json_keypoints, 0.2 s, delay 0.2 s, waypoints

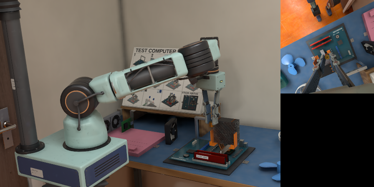R 543 -179 155, 0 1 -100, 18 98 1, 19. Base. Camera -940 -894 726, 79 55 -27, 55 -83 -8
{"arm": {"points": [543.4, -180.5, 274.7, 539.3, -198.4, 154.6, 546.3, -160.5, 154.9]}, "base": [0.0, 0.0, 0.000]}

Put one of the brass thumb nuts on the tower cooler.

{"arm": {"points": [541.2, -213.0, 200.5, 538.1, -229.3, 80.5, 544.0, -196.8, 80.5]}, "base": [0.2, -0.1, 0.000]}
